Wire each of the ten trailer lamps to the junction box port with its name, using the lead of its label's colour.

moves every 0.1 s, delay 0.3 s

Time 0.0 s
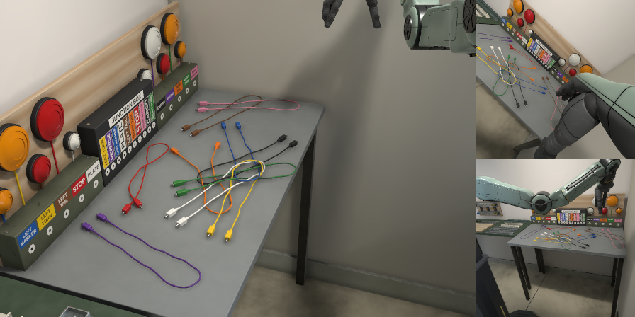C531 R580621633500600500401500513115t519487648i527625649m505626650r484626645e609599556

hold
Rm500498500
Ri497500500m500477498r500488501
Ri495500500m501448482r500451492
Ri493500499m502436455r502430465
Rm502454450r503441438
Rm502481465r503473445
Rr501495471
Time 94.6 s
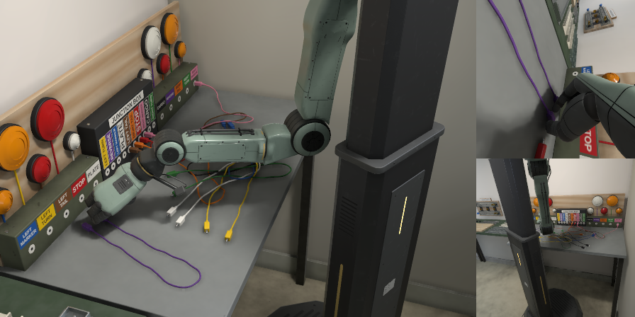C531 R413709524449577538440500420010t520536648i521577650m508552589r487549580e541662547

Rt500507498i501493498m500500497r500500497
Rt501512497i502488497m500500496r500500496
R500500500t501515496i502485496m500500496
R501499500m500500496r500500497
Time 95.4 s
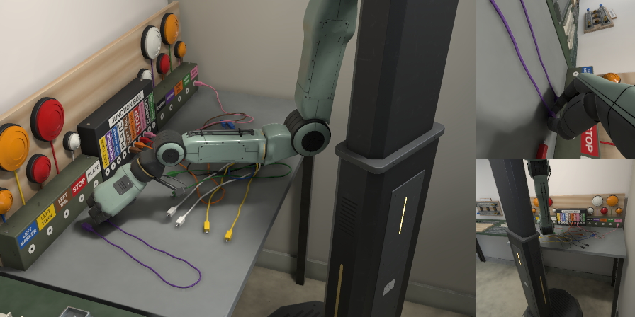C531 R413710524449577538440500420000t520543647i522571649m508552584r487549575e541662547

R500501500t500505499i500496499m500500497r500501497
R500500500i501495499m500501497r500501497
R500496501t501506499r500501497
R500490501m500501498r500501498
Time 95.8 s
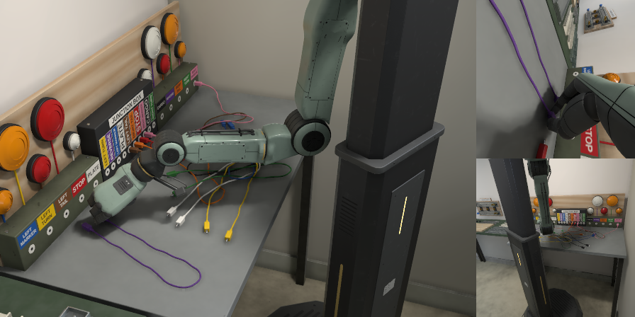C531 R413710524449577538440500420001t520542648i521571649m508553579r487550571e541662547

R500482500i500494499r500501499
R500478500
R500481500
R500487500t501507498i501493498
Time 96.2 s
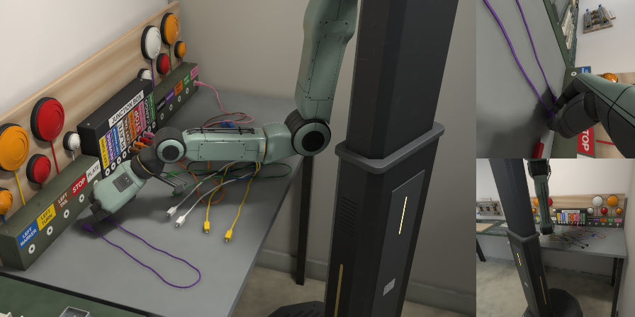C531 R413707524449577538440500420001t520543648i522572650m508554576r487551568e541662547

R499493500
hold
R500500500
hold
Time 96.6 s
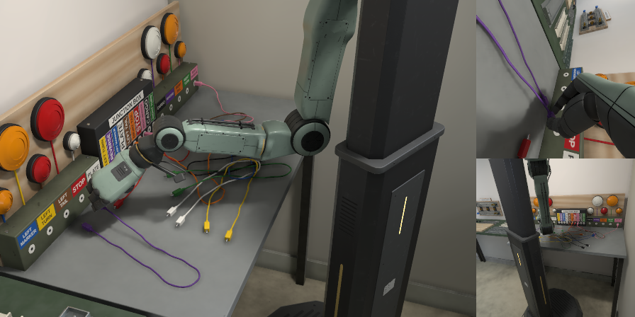C531 R413699524449577538440500420001t520542648i521571650m508554575r487552567e541662547

R501500501
R501499506
R503498512500499500500
R506496523500498500500
R508494535501498500500
R510494544500498500500
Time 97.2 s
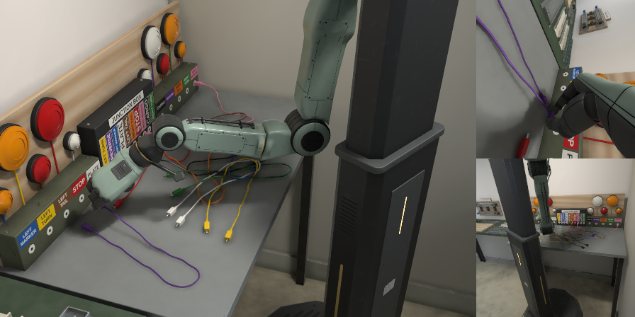C531 R413699525449577538440500420001t520543648i521571650m508554575r487552567e541662547

R512495549500497500500t501508498i501491497
R512496551501497500500t502510497i502490496
R512498551501497500500t502512497i502488496
R512499551500497500500t502514496i502487496
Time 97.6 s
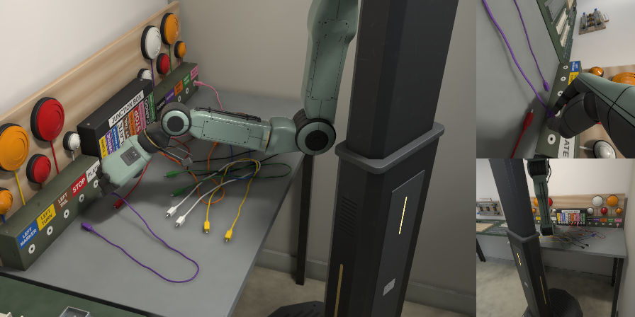C531 R417697539447577537443500418001t520543648i521571650m508554575r487552567e546662549

R512500552500497499500t502516495i502485495
R512500552501497499500t502517494i503483494
R511500552501498499500
R511500552501498499500
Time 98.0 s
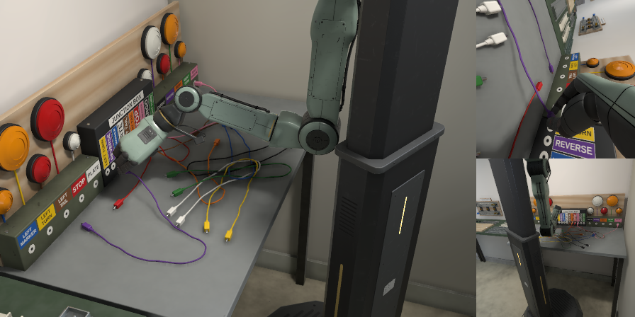C531 R423696561444576533448499415000t520543648i521571650m508554575r487552567e550662549

R512501552501497499500
R512501552501497499500
R512500553500498499500
R512500553500498499500
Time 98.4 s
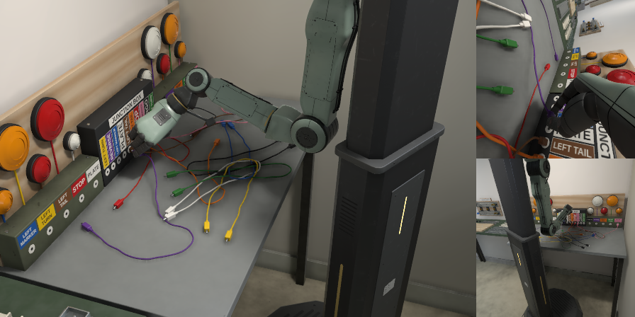C531 R429695583443576531452499412000t520544648i522571650m508554575r487552567e546662551

R512501552501497499500
R511501552501497499500
R511500552501497499500
R512500552500497499500
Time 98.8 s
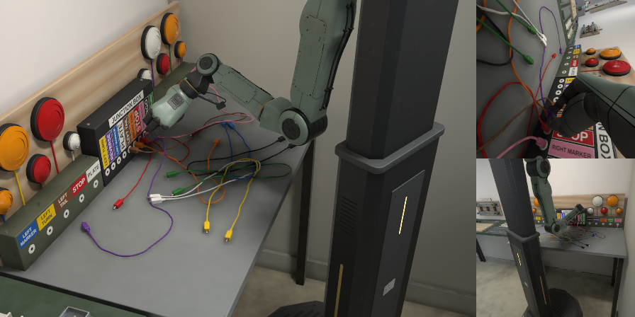C531 R435695606441576528456499410000t520544648i522571650m508554575r487552567e539661559

R513500551500498499500
R515500551501497499500
R516500549501497499500
R516502546500498499500
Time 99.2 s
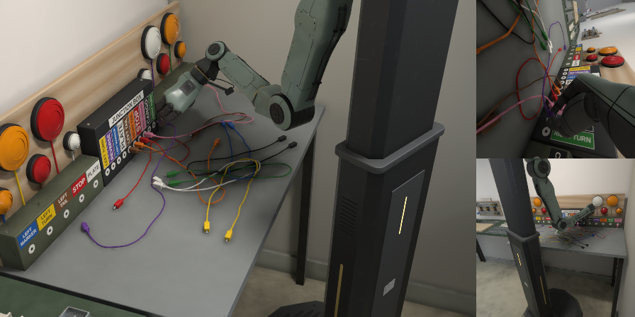C531 R441696628440576525461500408000t520544648i522571650m508554575r487552567e533658574

R514504542500498499500
R508507533501498499500
R502509524501499499500
R498509513
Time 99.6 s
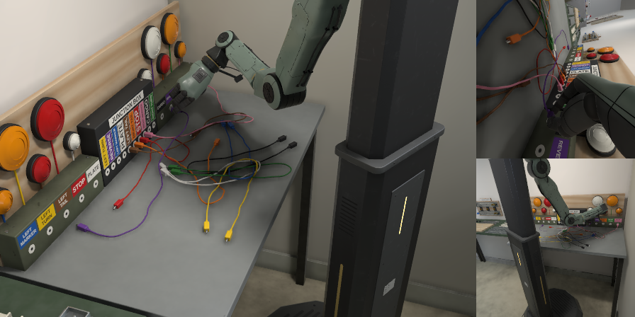C531 R449696649439576522465500406000t520544648i522571650m508554575r487552567e529651590

R496506505
R497503501t503513496i502485495
Rt502508498i501491497
Rt502506499i501492498
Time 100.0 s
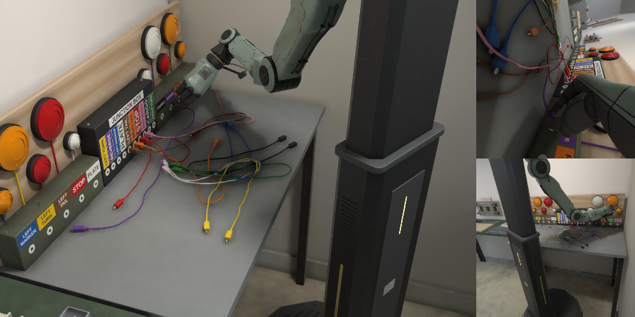C531 R451700661439576521467500405000t520544648i522571650m508554575r487552567e527645601

hold
Rt501507498
hold
hold
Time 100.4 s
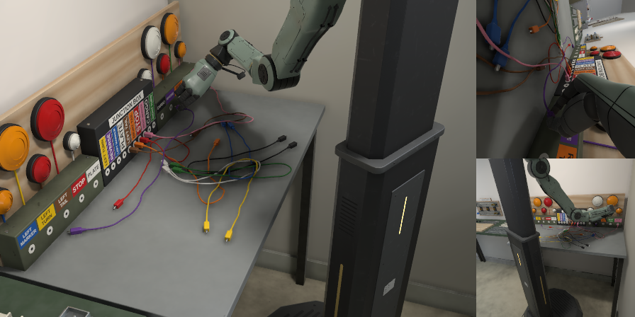C531 R450700661439576521467500406001t521543648i522571650m508554575r487552567e526645601

R497501500
R495502501
R493501502
R493501502
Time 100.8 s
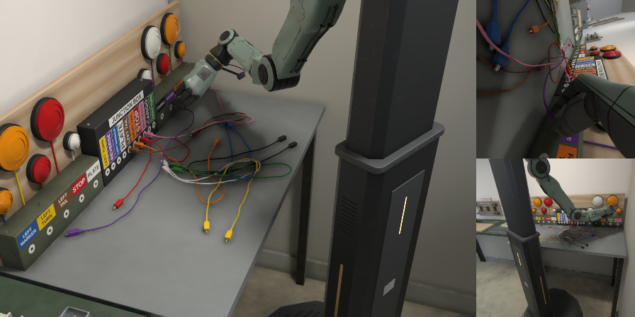C531 R450700661439576522467500406001t521543649i522571650m508554575r487552567e526645601

R494500501
R495500501
R496500502
R496500502t499509497i501490497
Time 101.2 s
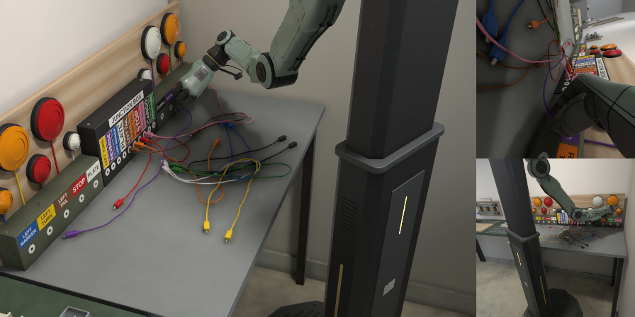C531 R448701662439577521467500406001t521543649i522571650m508554575r487552567e525643602

R495501502t499511497i501488496
Rt499512496i502487495
R496501502t500514495i503485494
Rt500516494i503484494
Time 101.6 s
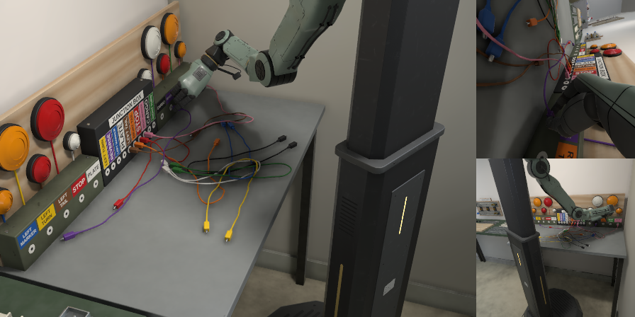C531 R447701662439577521467500406000t522543648i522571650m508554575r487552567e524643603

Rt500517494i502483494
hold
Rt500518494i503481493
Rt500519493i504480492
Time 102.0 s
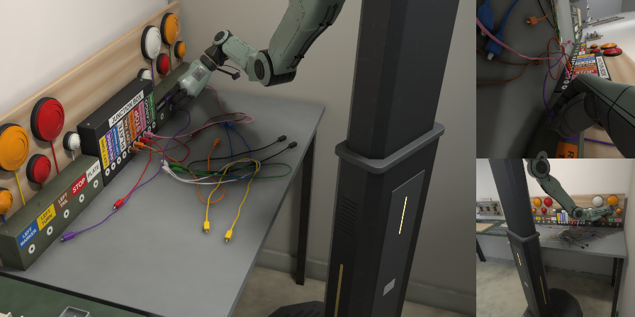C531 R446701662439577521467500406000t522543648i522571650m508554575r487552567e524642604

R496500502i503479492
R496501503
R495501503
R494500503
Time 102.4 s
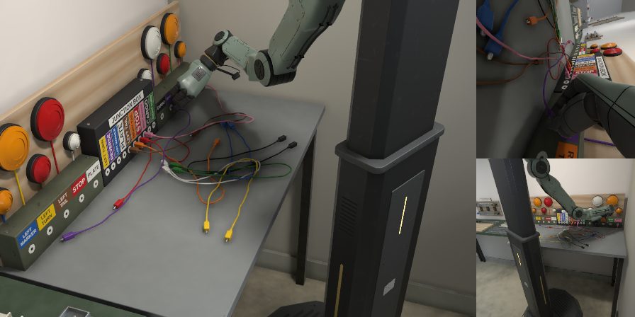C531 R446701662439577521467500406000t522544648i522571650m508554575r487552567e524642604

R493500503
R492501504
R492501504
R493500503
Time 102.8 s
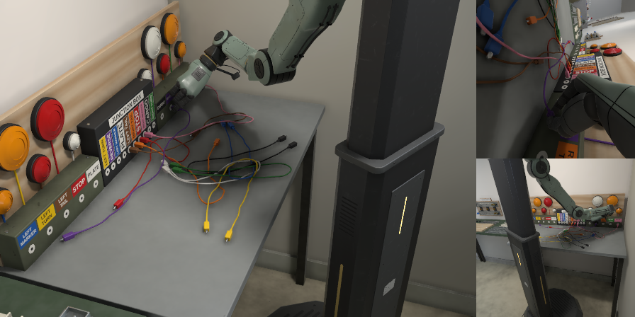C531 R446701662439577521467500406000t522544648i521570649m508554575r487552567e523642604

R493500503
hold
R492500503
hold
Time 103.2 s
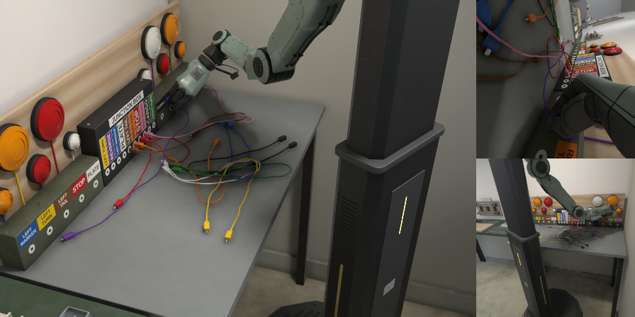C531 R445701663440577521467500405000t522544648i521570649m508554575r487552567e523641605

hold
R498500501i503481493
R502500499t500514495i503486495
R502500499t501505499i501495499
Rt501500500i500501500
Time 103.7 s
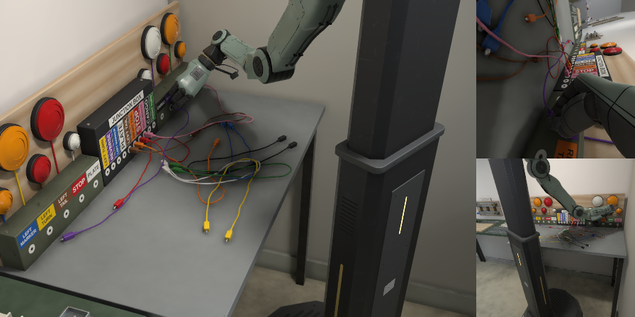C531 R445701663440577521467500405000t522544648i521570649m508554575r487552567e522641605

R501499500499500500500t501500500
Rt501500500
Rt501500500i500500499
hold
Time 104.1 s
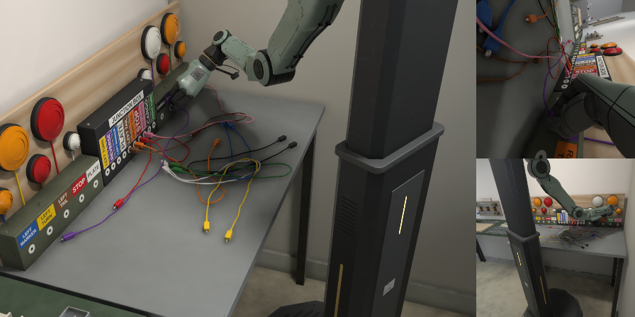C531 R445701662439577521467500406002t521542649i522572650m508554575r487552567e523642604

R501498499
R501497499t500500499
R501495500
R502493500
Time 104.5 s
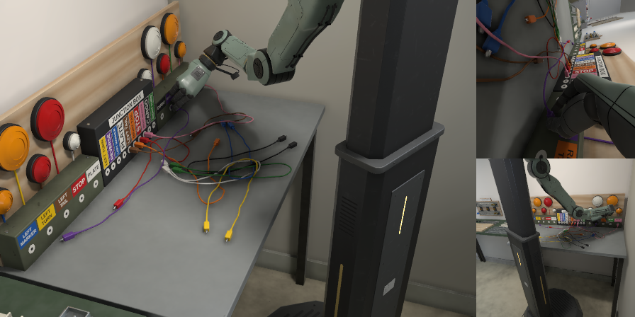C531 R445701662439577521467500406003t522541649i521573649m508554575r487552567e523642604

R503493499
R505493498t499495501i499504501m500499506r500498505
R510489496500501500500t498495501m500499505r500499506
R515486492t498495501m500499509r500499506
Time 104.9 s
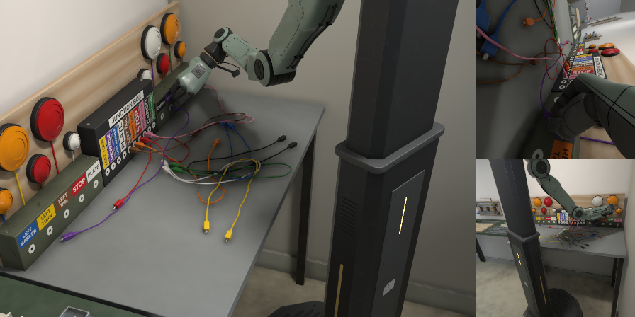C531 R446699662439577521467500406003t522541648i522572649m508554575r487552567e524642604

R515486486500503498500m500500506r500499506
R511488480499506496500m500501505r500499506
R503493474497510495500i500501500m500500503r500499505
R496498471497512494500m500500503
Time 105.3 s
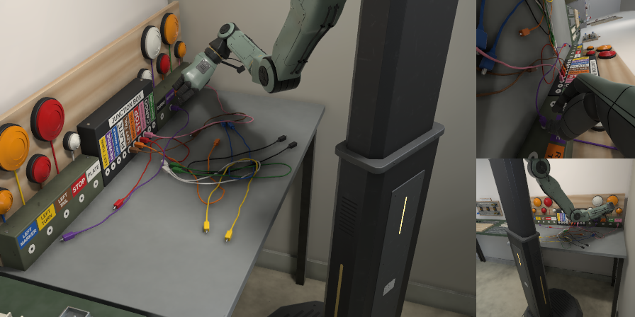C531 R451693659440577522466500406009t520536649i521577650m508552583r487550574e527646600

R492500469497513493500
R489500468496514494500m500500502
R489501468495514494500
R490501468495514494500
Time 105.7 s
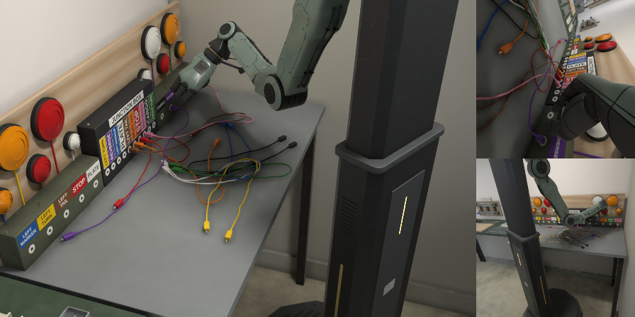C531 R452691648451583528451500413010t520536649i521577650m508552588r487549580e530653588

R491501469495514494500
R492501469495513495500
R492501468494513495500
R492501468494514495500
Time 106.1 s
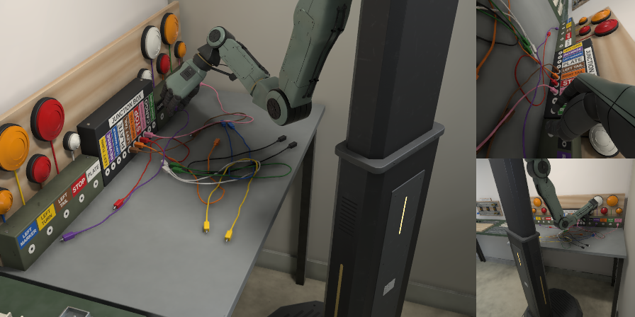C531 R448692634466589531433500425010t520536649i521578650m508552589r487549580e532657575

R492500469494514496500
R492500469493514496500
R492501469493514496500
R492501470493514496500
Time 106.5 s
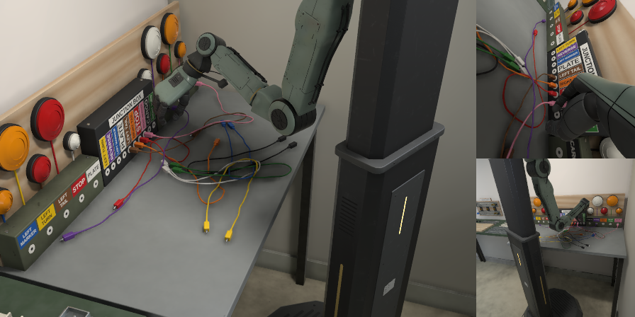C531 R444692621480594529419500441010t520535649i521578650m508552589r487549580e534659567

R493501470493514497500
R493500469493514498500
R493501469492514498500
R493501470492514498500
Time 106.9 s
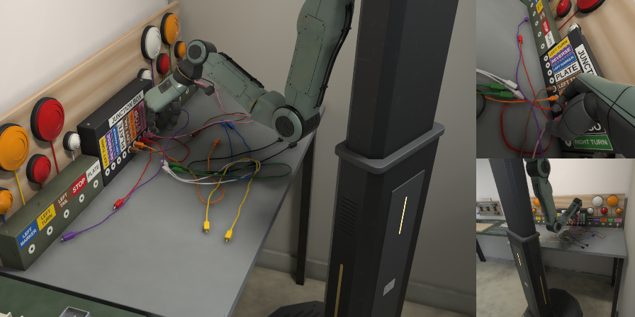C531 R441693607491597522408500460010t520536649i521578650m508552589r487549580e536661560

R493501470492514498500
R493501470492514499500
R493501470492514499500
R493501470492513499500
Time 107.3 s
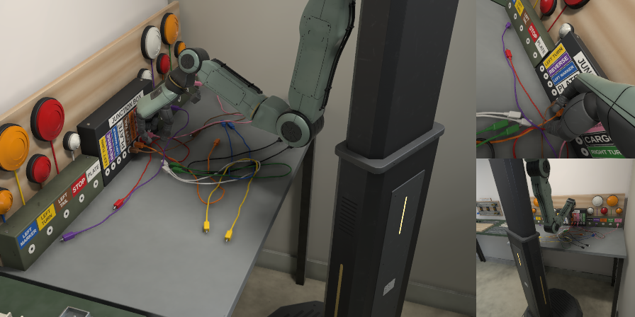C531 R437693593498599512402500481010t520535649i521578650m508552589r487549580e538661556

R493501470492514500500
R494501470492514501500
R494501470492514501500
R494501470492514502500
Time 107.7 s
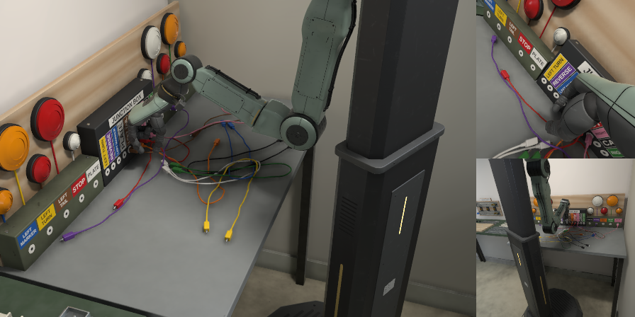C531 R434694579501600500400501502010t520536649i521578650m508552589r487549580e540662553

R494501469492514502500
R495502469491514502500
R495502470492514503500
R495502470492514503500
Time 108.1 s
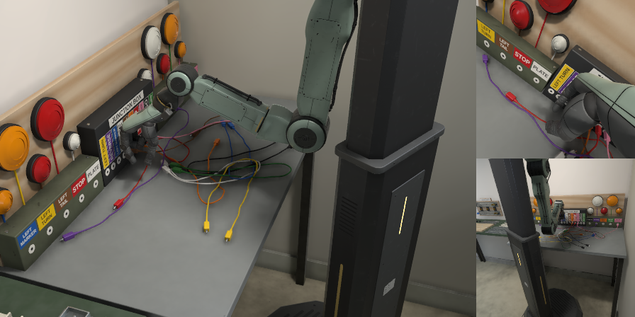C531 R430694565497599488403500524010t520535649i521578650m508552589r487549580e543662551

R495501469492514503500
R495501469493514504500
R495502469493514504500
R495502469493514504500
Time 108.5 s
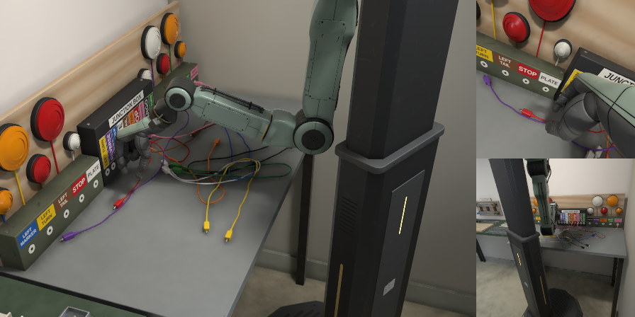C531 R427695552489597478410500544010t520536649i521578650m508552589r487549580e545662549

R493502470493514505500
R490503471493514505500
R487504471493514505500
R485504471494514506500
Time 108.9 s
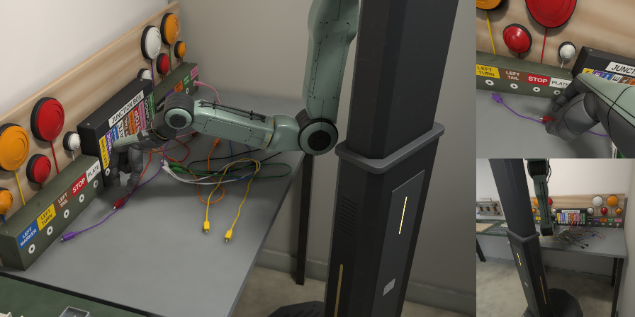C531 R424695538477593472422500563010t520535649i521578650m508552589r487549580e547662548

R483504472495514506500
R481505473495513506500
R482505475495512506500
R486504479496511505500
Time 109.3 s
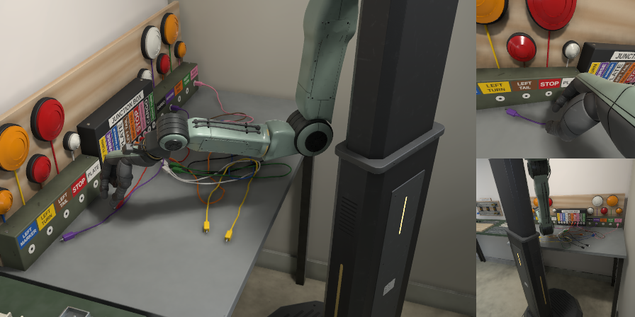C531 R417697525463588471437500578010t520535649i521578650m508552589r487549580e542662547

R490502485497508504500
R494501491498505502500
R498501496499502501500
hold
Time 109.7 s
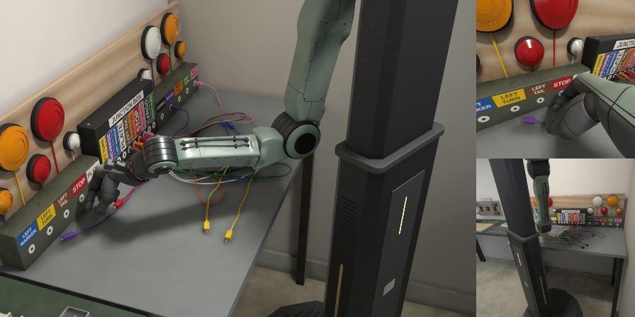C531 R409699515451583473452500588010t520535649i521578650m508552589r487549580e534661542

R500500501
hold
R499500499t500501500i500499500
R496502496t500503499i500498499
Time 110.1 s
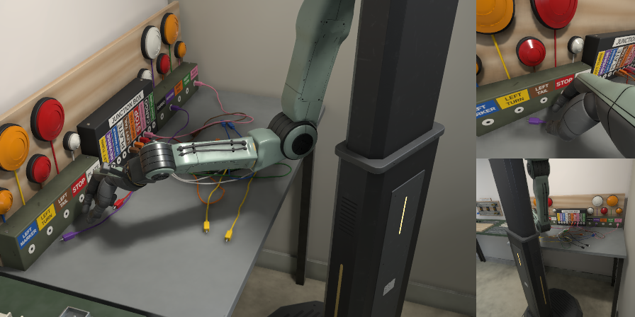C531 R408699514449582474455500589010t520535649i521578650m508552589r487549580e532660540

R491505492t500508498i500493498m500500498r500500498
R485508487500501500500t499500500i500501500m500500501r500499500
R483510484500502499500t500503500i500497500m499500500r500500499
R485511489t501508498i501493498m500500497r500500497
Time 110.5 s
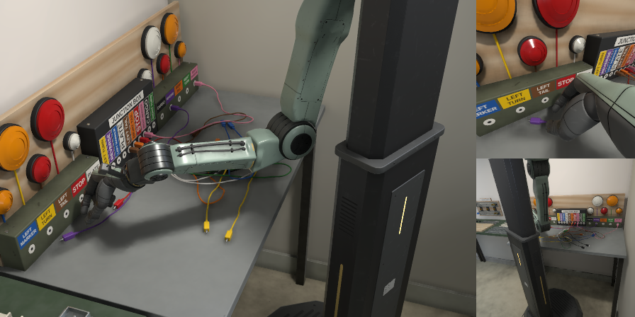C531 R406700513449582474454500589008t520537648i521576649m508552589r487549580e531660540

R489512496t502514496i502487496
R493512501t499495501i499504501m500500502r500500502
R495510502m500500503
R496508502t499489503
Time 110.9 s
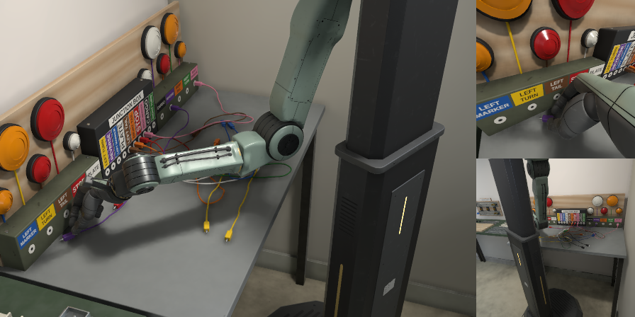C531 R399705508449582475456500590000t520545647i522569648m508552587r487548577e523658535

R497506500m500500501
R499503500
hold
Rt500504500
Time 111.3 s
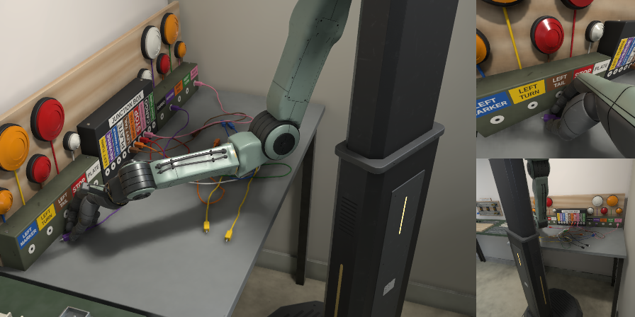C531 R397709508449582475456500590007t519538649i521575650m508552589r487548580e520657534

R500500500t500507500i500497501
hold
Rt500506500i501495500
Rt500501499i501497499
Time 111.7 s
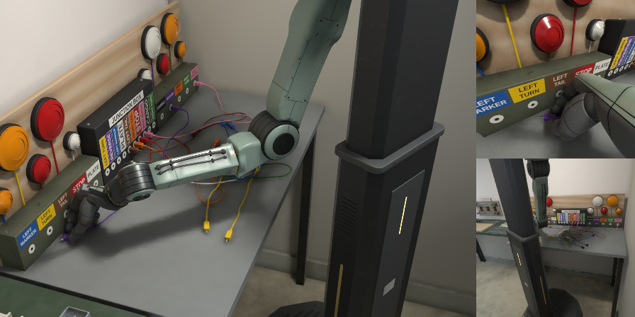C531 R397709508449582475456500590006t520539649i521575650m508552590r487548580e520657534

Rt500507497i501491497m500500499r500500499
Rt501514495i502486495m500500496r500500496
Rt502519494i503482494
Rm500500496r500500496
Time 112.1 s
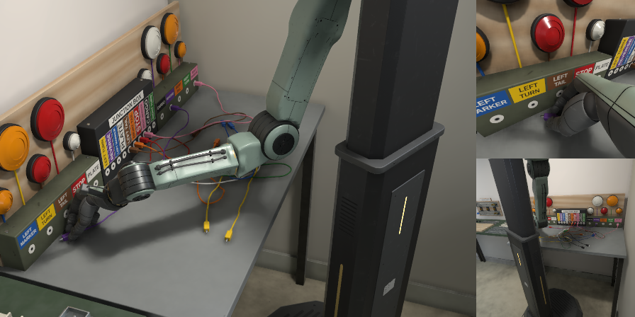C531 R397709508449582475456500590001t520542649i521573650m508552590r487548580e520657534

R500500500m500500496r500500497
Rm500500496r500500497
Rm500500496r500500497
Rm500500496r500501497
